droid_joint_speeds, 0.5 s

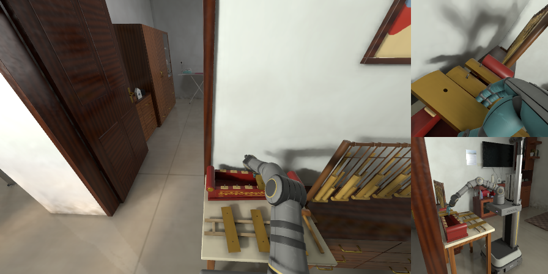R joints 18 58 20 68 112 -56 -55, 633 -155 136, 25 1 -97, 4 -100 0, 47, tips 13 8 105, 19 68 105, 4 68 105. Torso joints 545. Base. Camera 30 162 817, 84 4 -55, 4 -100 0

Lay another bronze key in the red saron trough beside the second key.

[0.00, 0.00, 0.00, 0.01, 0.00, 0.01, 0.01, 0.60, 0.000, 0.000, 0.000, 0.000, 0.000, 0.000, 0.000, 0.000, 0.000, 0.000, 0.000, 0.000, 0.000]
